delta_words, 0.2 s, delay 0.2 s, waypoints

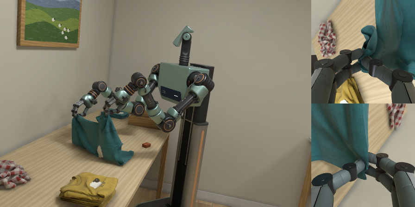R -418 459 1675, -43 70 -57, -47 -71 -52, 0, tips 0 -5 142, 12 9 145, -12 8 145. L -207 372 1479, -61 79 -9, 61 54 58, 0, tips 0 5 143, 12 -7 146, -12 -7 145. Base. Camera 646, 2 19 98, 99 -12 0

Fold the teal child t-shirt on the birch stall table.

R left 20 down 30 near 30 tipaway 0t500516490i500484492m500486493 L left 20 down 30 near 30 tipnear 1 ccw 3 tipright 3t500491496i500509496m500508497 B500500500
